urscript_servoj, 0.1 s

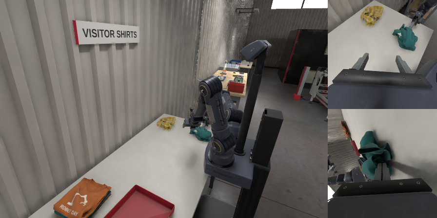R joints 62 63 4 65 16 88 -57, 336 -440 34, 0 87 -50, -14 -49 -86, 2. L joints -27 20 3 139 -26 -9 -6, 344 -32 247, 38 -60 -70, -85 -53 0, 80. Torso joints 590. Base. Camera -26 1124 889, 42 -82 -39, -88 -47 4
servoj([1.0803, 1.0914, 0.0706, 1.1420, 0.2761, 1.5285, -0.9892]) # right
rq_move(251) # right
servoj([-0.4652, 0.3520, 0.0611, 2.4243, -0.4568, -0.1654, -0.0970]) # left
rq_move(69) # left
set_torso([0.590])
set_base([0.000, 0.000, 0.0000])

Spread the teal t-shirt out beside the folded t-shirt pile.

servoj([1.0857, 1.0623, 0.0708, 1.1713, 0.2730, 1.5136, -1.0011]) # right
rq_move(255) # right
set_base([0.000, 0.000, -0.0003])
